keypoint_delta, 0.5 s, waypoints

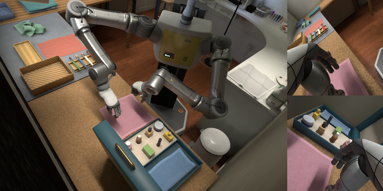R -69 901 642, 0 100 0, 61 0 -79, 50, tips 13 18 135, 25 84 136, 7 83 136, -11 43 71. L 73 900 754, 0 100 0, 63 0 -78, 49, tips 13 -18 134, 26 -84 135, 7 -84 135, -11 -44 71. Base. Camera 1016, 8 76 65, 99 -11 0

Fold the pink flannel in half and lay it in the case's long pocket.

R500595501498500501503499494t501500500i500499500r500500500 L504595501502501494498501503t500500500i500500500m500500500r500500500
